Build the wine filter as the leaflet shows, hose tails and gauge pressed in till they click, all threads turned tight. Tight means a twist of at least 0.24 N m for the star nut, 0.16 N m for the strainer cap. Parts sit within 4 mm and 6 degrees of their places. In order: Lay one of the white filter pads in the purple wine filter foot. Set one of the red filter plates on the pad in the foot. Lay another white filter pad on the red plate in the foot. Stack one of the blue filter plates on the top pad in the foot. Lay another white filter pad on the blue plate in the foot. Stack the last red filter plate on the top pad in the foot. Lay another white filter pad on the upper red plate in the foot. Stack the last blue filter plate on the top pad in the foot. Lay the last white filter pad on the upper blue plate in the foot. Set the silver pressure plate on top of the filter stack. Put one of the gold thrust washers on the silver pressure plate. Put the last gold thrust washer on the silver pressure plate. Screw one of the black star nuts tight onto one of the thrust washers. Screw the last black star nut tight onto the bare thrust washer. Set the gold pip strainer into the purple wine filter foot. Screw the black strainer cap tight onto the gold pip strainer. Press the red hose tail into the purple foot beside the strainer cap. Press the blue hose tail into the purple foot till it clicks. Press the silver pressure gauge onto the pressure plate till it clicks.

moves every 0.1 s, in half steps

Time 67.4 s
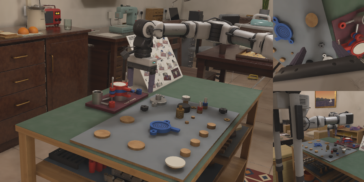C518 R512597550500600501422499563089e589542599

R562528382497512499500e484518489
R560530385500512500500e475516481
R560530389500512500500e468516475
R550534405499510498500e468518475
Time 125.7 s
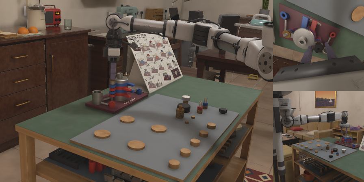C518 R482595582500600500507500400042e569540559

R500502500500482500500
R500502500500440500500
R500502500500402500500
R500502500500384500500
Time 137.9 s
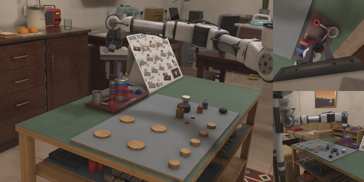C518 R481596582500600500401500489032e569542559

R500500500500622500500
R500500500500622500500
R500500500500620500500e498506501
R500500500500620500500
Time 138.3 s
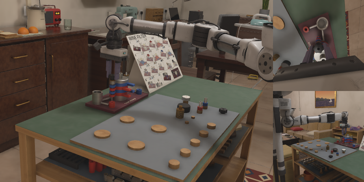C518 R481596582500600500425500566032e569542559

R500500500500622500500
R500500500500622500500
R500500500500622500500
R500500500500620500500
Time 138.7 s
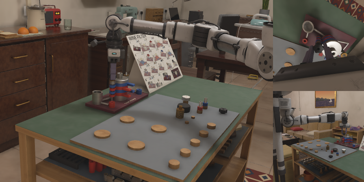C518 R481596582500600500489500599032e569542559

R500500500500620500500
R500500500500620500500
R500500500500622500500
R500500500500622500500
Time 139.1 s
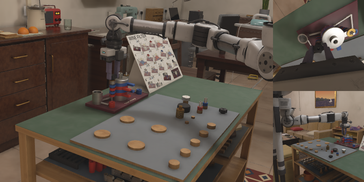C518 R481596582500600500573500568032e569541559

R500500500500622500500
R500500500500620500500
R500500500500620500500
R500500500500622500500
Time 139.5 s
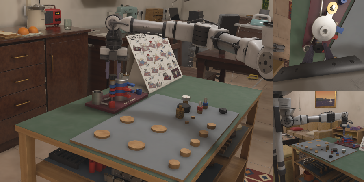C518 R481596582500600500600500492032e569541559

R500500500500622500500e500504500
R500500500500620500500
R500500500500620500500
R500500500500622500500
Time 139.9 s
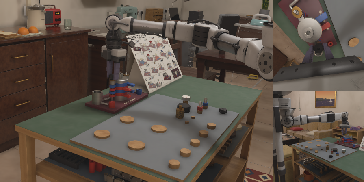C518 R481596582500600500561500421032e569541559

R500500500500622500500
R500500500500604500500
R500500500500560500500
R500500500500522500500
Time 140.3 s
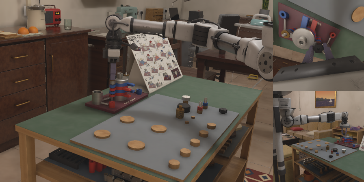C518 R481596582500600500507500400032e569541559

hold
hold
R500500500500500500510
hold
hold
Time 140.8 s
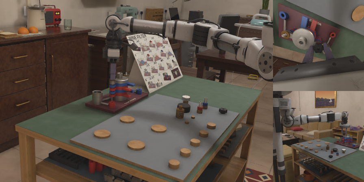C518 R481596582500600500507500400039e569540559

hold
R500500500500496500500
R500500500500462500500
R500500500500418500500
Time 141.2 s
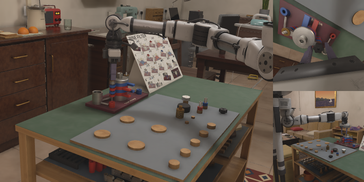C518 R481596582500600500523500403042e569540559

R500500500500388500500
R500500500500380500500
R500500500500380500500
R500500500500380500500
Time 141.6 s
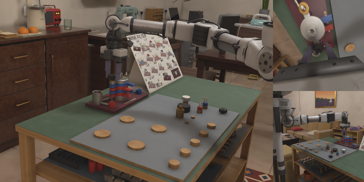C518 R481596582500600500587500450042e569541559

R500500500500380500500
R500500500500380500500
R500500500500378500500
R500500500500378500500
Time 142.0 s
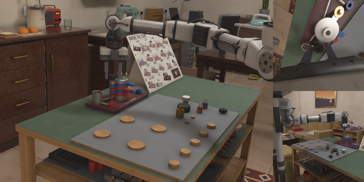C518 R481596582500600500595500531042e569541559

R500500500500380500500
R500500500500380500500
R500500500500380500500
R500500500500378500500
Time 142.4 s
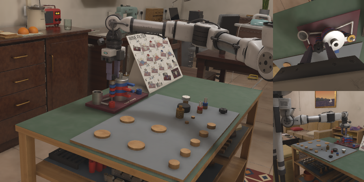C518 R481596582500600500542500591042e569541559

R500500500500380500500
R500500500500380500500
R500500500500380500500
R500500500500378500500
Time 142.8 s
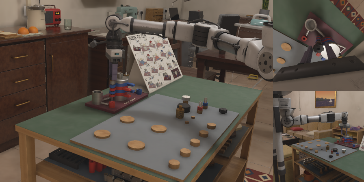C518 R481596582500600500461500592042e569541559

R500500500500378500500
R500500500500380500500e498506501
R500500500499380498500
R500500500499380498500
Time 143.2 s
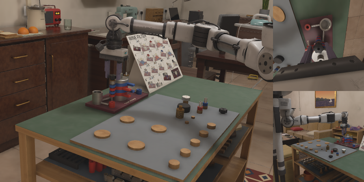C518 R481596582500600500406500533042e569542559

R500500500500380500500
R500500500500380500500
R500500500500378500500
R500500500500378500500
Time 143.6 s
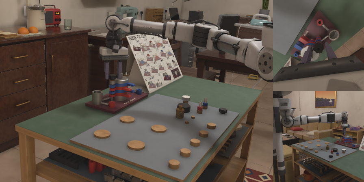C518 R481596582500600500412500452042e569542559

R500500500500380500500
R500500500499382498500
R500500500499416498500
R500500500500460500500
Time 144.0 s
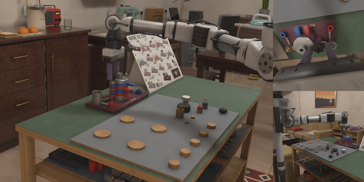C518 R481596582500600500461500408042e569542559

hold
R500500500500500500460
R500500500500502500460
R500500500500502500460
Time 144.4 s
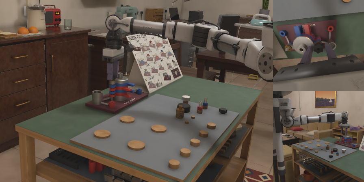C518 R481596582500600500462500408042e569542559

hold
hold
R500500500500500500490
R500500500500502500490
